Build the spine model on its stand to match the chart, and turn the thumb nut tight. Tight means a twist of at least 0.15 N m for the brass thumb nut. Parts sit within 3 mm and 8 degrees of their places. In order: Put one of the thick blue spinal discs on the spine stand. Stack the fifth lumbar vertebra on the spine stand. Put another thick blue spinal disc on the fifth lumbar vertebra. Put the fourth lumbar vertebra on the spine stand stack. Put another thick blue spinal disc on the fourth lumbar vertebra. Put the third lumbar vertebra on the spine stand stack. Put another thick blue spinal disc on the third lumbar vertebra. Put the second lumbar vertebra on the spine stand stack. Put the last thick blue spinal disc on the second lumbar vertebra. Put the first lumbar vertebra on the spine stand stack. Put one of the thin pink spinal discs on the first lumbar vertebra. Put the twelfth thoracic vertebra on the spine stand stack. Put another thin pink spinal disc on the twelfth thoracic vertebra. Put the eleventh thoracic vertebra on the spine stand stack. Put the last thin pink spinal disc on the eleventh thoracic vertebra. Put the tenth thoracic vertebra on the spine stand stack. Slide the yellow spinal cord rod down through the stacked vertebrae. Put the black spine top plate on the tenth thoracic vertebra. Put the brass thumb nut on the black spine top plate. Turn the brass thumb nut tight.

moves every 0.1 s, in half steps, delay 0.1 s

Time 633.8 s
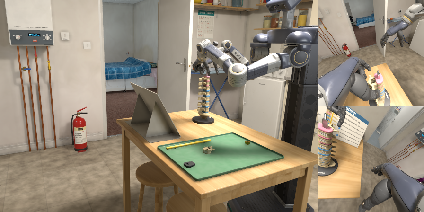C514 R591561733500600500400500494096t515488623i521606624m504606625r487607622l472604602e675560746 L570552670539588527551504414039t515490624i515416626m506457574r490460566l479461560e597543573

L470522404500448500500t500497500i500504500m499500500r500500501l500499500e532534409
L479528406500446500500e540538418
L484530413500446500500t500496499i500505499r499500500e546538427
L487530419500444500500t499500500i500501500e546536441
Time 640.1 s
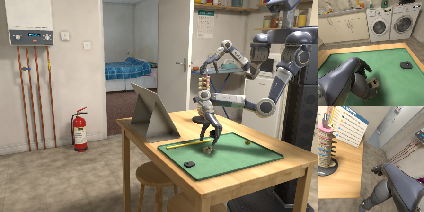C514 R591561732500600500400500494096t515488623i521606624m504606625r487607622l472604602e675560746 L558621543466588467429500571032t515486624i515421625m507457574r490460566l478460559e630583561

L502538498
L502528498
L502516500
L502506500
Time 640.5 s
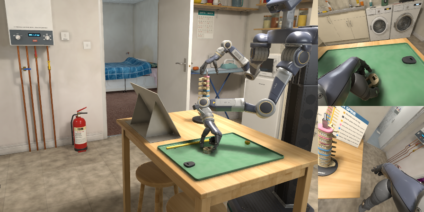C514 R591561732500600500400500494096t515488623i521606624m504606625r487607622l472604602e675560746 L558629543466588467429500571032t515486624i515421625m507457574r490460566l478460559e631583563

hold
hold
L502500498t500496500i500504500
L502502498t500495500i500505500
Lt500495500i500505500
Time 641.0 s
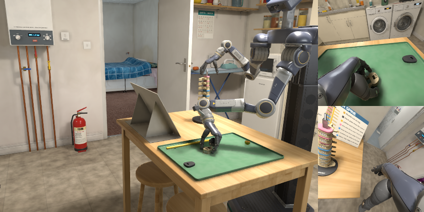C514 R591561732500600500400500494096t515488623i521606624m504606625r487607622l472604602e675560746 L558630543466588467429500571031t515485624i515421625m507457574r490460566l478460559e631584563

L502500500t500496500i500505500
Lt500496500i500505500
Li500505500
Lt500497500i500505500
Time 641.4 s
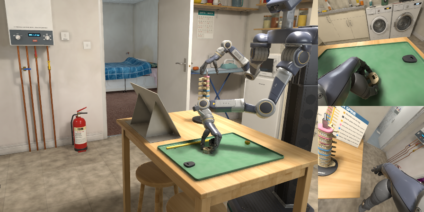C514 R591561732500600500400500494096t515488623i521606624m504606625r487607622l472604602e675560746 L558630543466588467429500571023t515480624i515428625m507457574r490460566l478460559e631584563

Li500504499
Lt501490498i501509498m500500497r500500498l501500498
Lt501483496i502515496r500500497
Lt501483496i502515496m500500497l501500497
L502496500t501483496i502517496m500500497r500500497
